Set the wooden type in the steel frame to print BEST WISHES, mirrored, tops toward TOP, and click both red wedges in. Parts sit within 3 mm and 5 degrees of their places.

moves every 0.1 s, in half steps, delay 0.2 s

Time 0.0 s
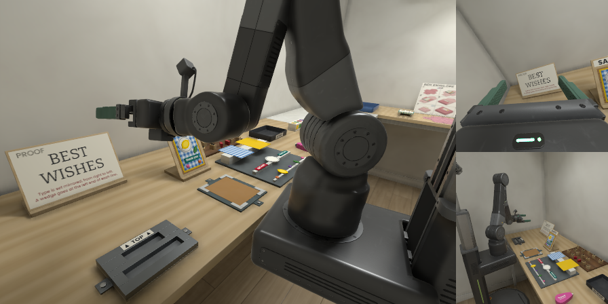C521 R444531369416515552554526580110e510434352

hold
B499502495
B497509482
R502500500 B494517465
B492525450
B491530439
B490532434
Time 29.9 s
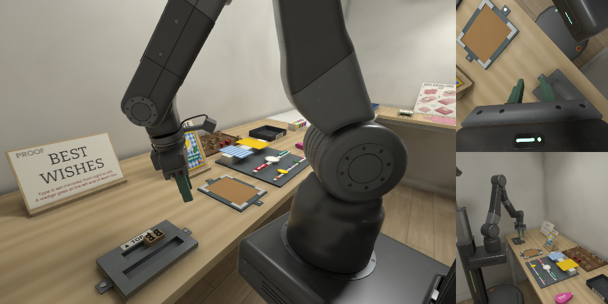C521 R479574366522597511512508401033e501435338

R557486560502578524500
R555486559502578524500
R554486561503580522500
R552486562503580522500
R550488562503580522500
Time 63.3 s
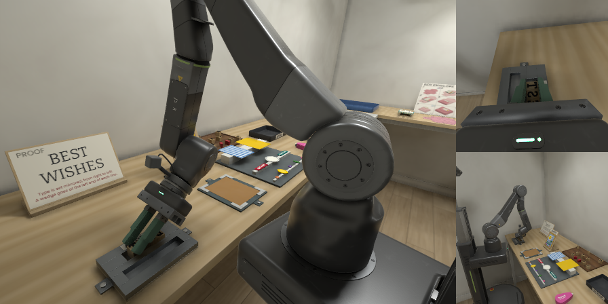C521 R452590337450561438422500563024e478460375

R502500500500500500509
hold
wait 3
R502492500
R502476500502500500500
R508458508504506499500
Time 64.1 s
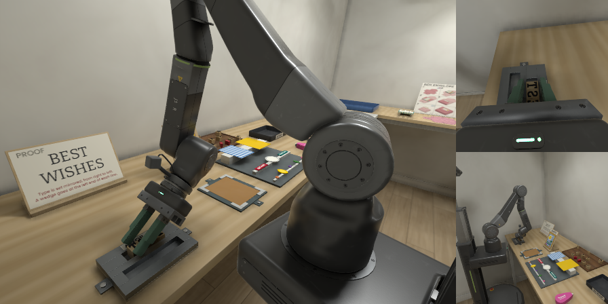C521 R452590337450561438422500563033e478460375

R524440525506518499500
R541436552507532494500
R556448581508548490500
R566462604507562488500
R566470616505568488500
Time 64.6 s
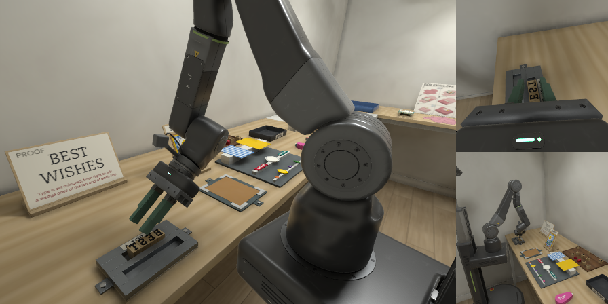C521 R457578343444564448431499573033e493446370

R563476621505570488500
R560478624504570489500
R560478625504570493500
R561480627505570495500
R559480630505570495500
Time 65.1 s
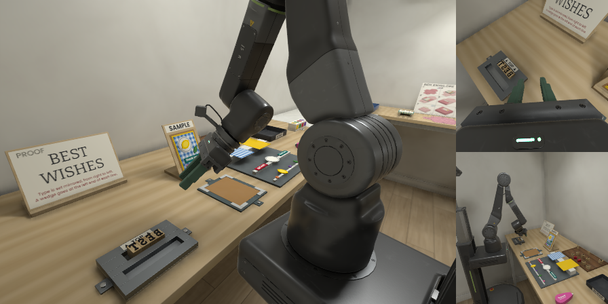C521 R473570374432573490486500599033e521434368

R555482631505566497500
R550484632505564497500
R546486635505562497500
R540488636509556494500
R534492636515544486500
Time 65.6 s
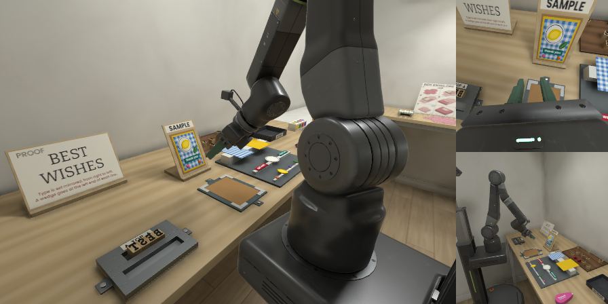C521 R489565409442575533546496589033e533431365

R526494638519534477500
R521496641521530468500
R515498642522530464500
R508500638520532471500
R503504635516534482500
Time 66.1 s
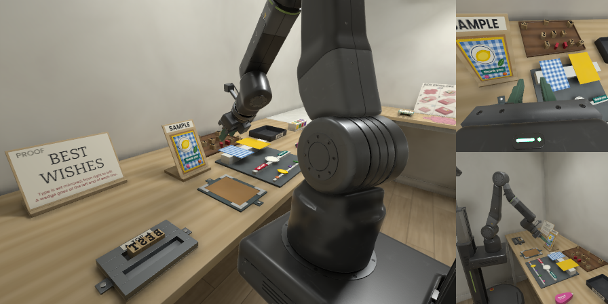C521 R497563442468574559573479565033e530434374

R497506634513538495500
R492510631512542505500
R490512630511542514500
R485514629512540518500
R485514627511540520500
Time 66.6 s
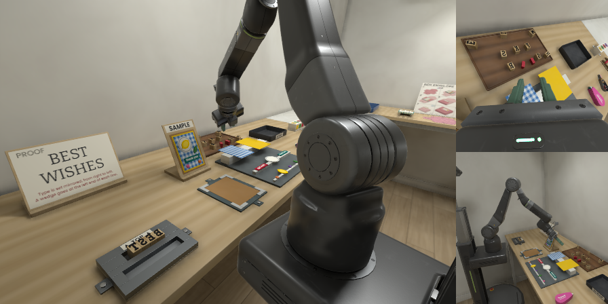C521 R499565482505567574586460531033e520446393

R483516627511538520500
R483518627511536520500
R480520626511534522500
R478522624514530523500
R475526621514526523500
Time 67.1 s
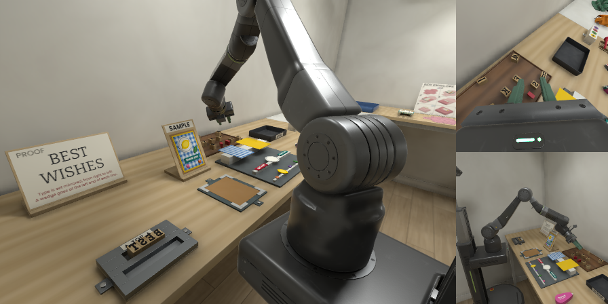C521 R495569517521562575597475493033e515466413

R471534605511522522500
R472542583508518519500
R479548550505512513500
R489548521500508508500
R493534504
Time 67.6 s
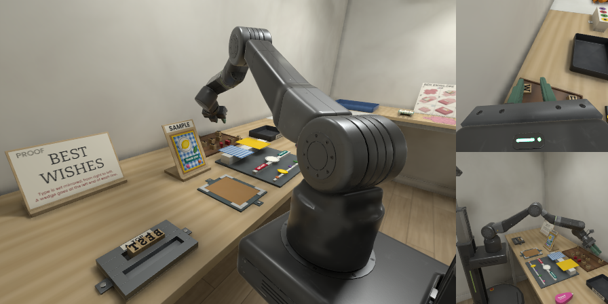C521 R489577546527561575595496468033e511495429

R496520499
hold
R500502498
hold
hold
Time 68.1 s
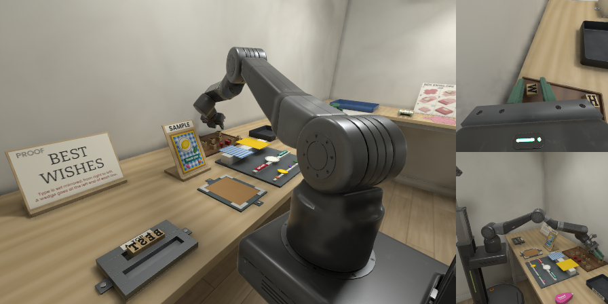C521 R488585549528562574594499465033e510504432

hold
hold
R497498497
R497498495
hold
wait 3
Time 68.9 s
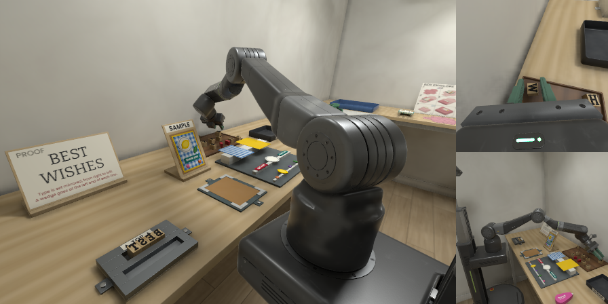C521 R487585549528562574594499465033e510504432

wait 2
R500504498
R501512498
R501516498
R500516498
R500512498
R499508496
hold
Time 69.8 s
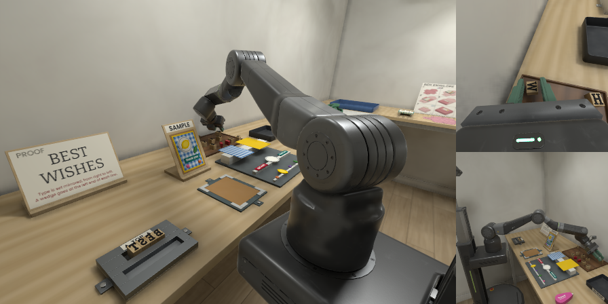C521 R488588549528562574594499465033e510507433

hold
hold
R500498498500500502485
hold
hold
hold
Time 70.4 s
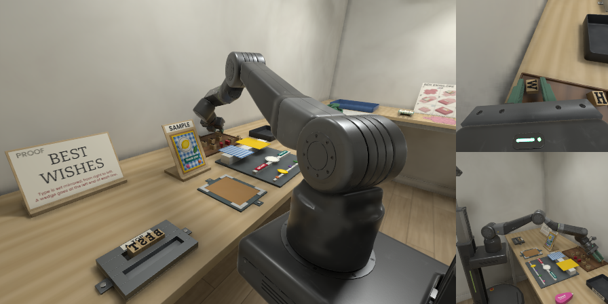C521 R487590549527562574594500465033e510507433

hold
hold
R501486498500500500493
R501470498500500500504
R504452489501498496500
R509442475500494492500
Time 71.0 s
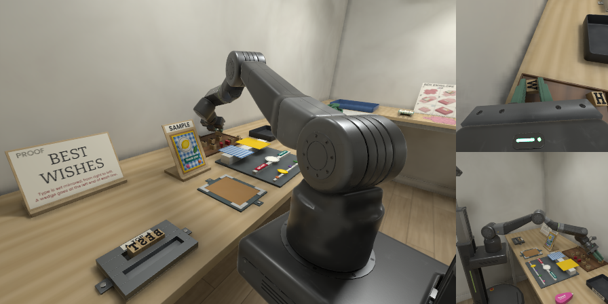C521 R488588549527562574594500465024e510507433

R517440449499488486500
R531454413494480477500
R537466388491474471500
R537474378491470471500
R534478375489466472500
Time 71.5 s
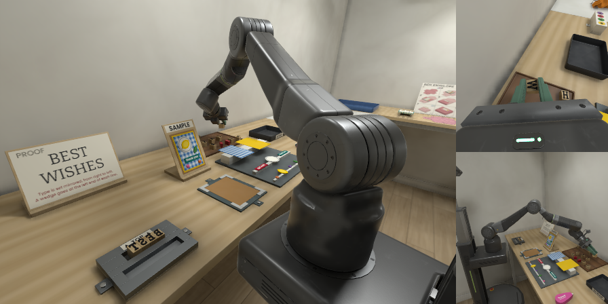C521 R493575535526560576596487477024e512486425

R530478376489464472500
R526480375490460474500
R519486372488458474500
R508490369486454477500
R498496369485450479500
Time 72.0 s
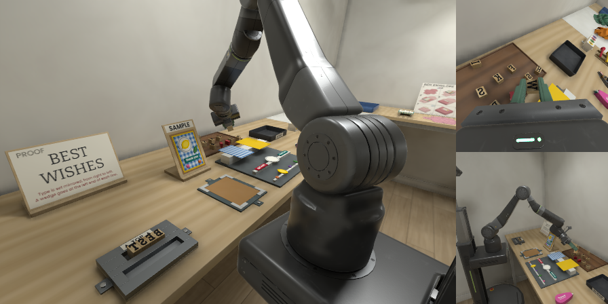C521 R501570502515561578592462512024e516460408

R489500367483450488500
R480504365482454500500
R474510362477460516500
R467514358470464532500
R464516354467462536500
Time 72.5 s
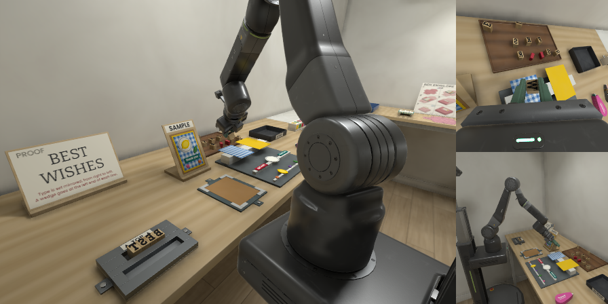C521 R499569467488571569573459555024e522444389

R460516357470456530500
R457518362477448518500
R454520365485440508500
R452520365490434502500
R452518365492430502500
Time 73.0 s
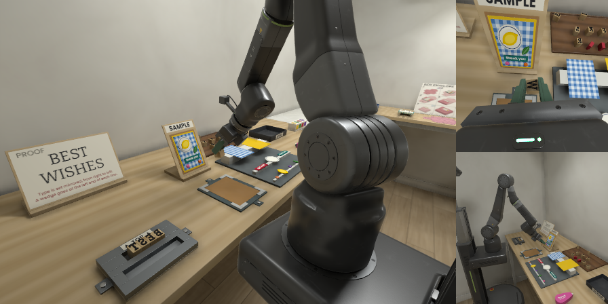C521 R489573429450578537549490587024e528437380

R454516365495430503500
R456516366495430505500
R460516366494432508500
R462516363493432512500
R465512362491432514500
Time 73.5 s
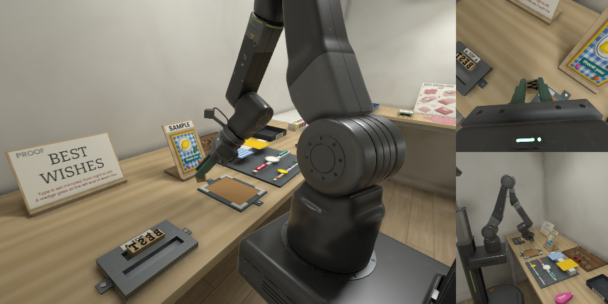C521 R477578393437577496488496599024e521439380

R474508362489434515500
R483504366489440515500
R493502376489448515500
R499506402488458511500
R501518436489472507500
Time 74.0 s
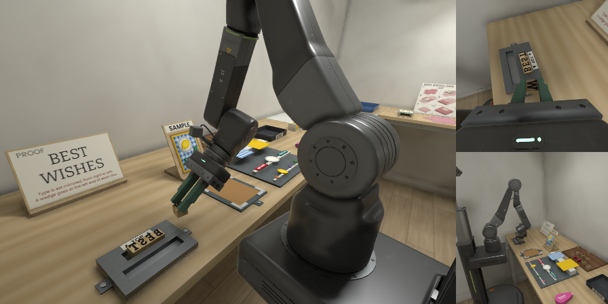C521 R471580356443568454436498577024e504445381

R498526466493484504500
R499524486
R501516498
R502508500500500500500
hold
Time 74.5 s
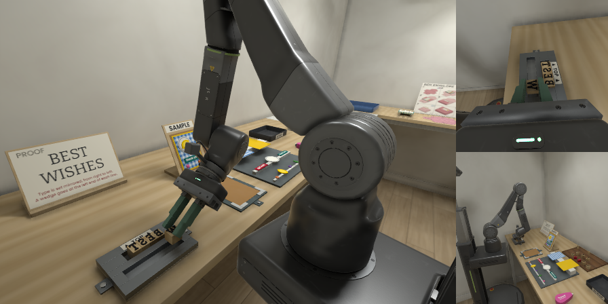C521 R471585344450562439423500564024e491454383

hold
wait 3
R502500501
hold
hold
hold
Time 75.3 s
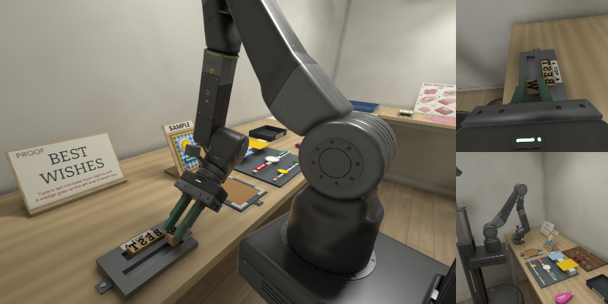C521 R471586344450562439423500564024e490456385

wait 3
R502500500
R502504500
R502506500
R502508500
R502510500
R500512500
R500510500
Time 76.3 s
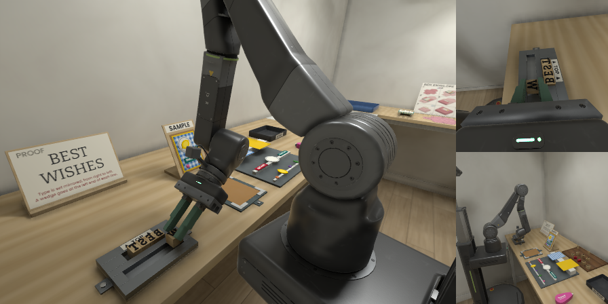C521 R471587344450562439423500564024e489457386

R502510500
R502508501
R505506503
hold
R502502501
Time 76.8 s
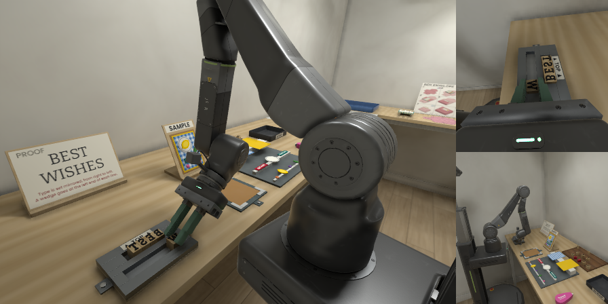C521 R471590344450562439423500563024e487461389

hold
hold
R502500500500500500500
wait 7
R502500500500500500510
R502500500500500500509
hold
hold
hold
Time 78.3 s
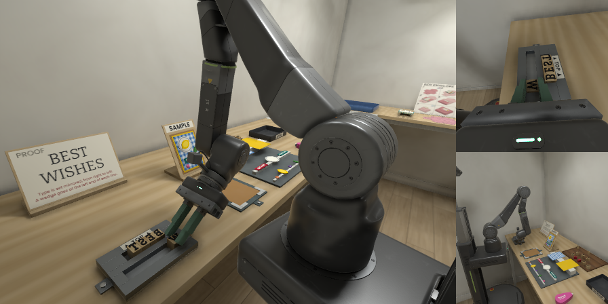C521 R471590345450561439423500564024e488461390

hold
R501494498
R502478500
R508464506501504498500
R531460534504518491500
R552466566507534484500
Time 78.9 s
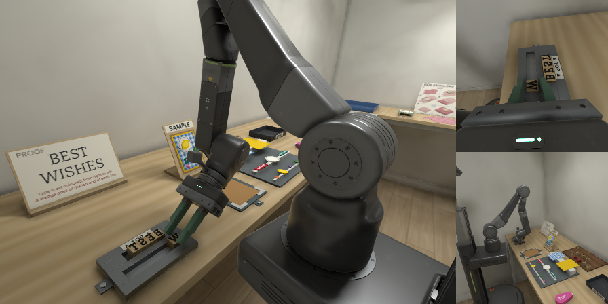C521 R471588345450561439423500564033e489459388

R566476595509548479500
R572484613513554476500
R570486621517556475500
R566486624519554475500
R563486627519554475500
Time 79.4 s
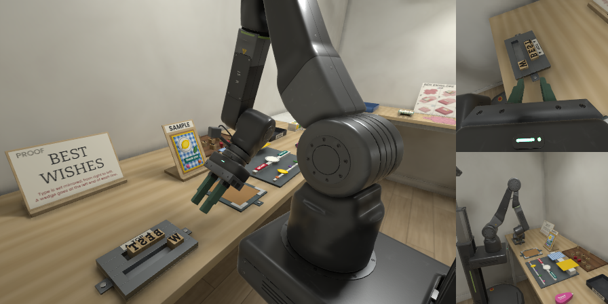C521 R485581364443573461448505585033e514444385

R561486629517554477500
R559486630516554482500
R556486633513552485500
R548488635510548489500
R536490635506546492500
